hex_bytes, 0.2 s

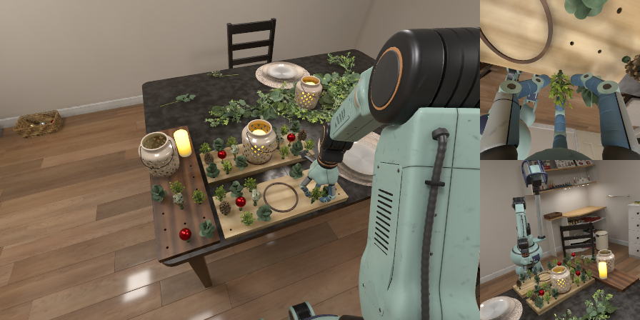R 267 646 424, 2 100 -7, 100 -1 7, 40, tips 0 -27 146, 24 14 146, -25 15 146. Base. Head -18 48. Camera 737, 0 74 67, 100 0 0

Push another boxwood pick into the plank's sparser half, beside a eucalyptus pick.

80A800854800800800D29800800800800800800800800800800800800800800
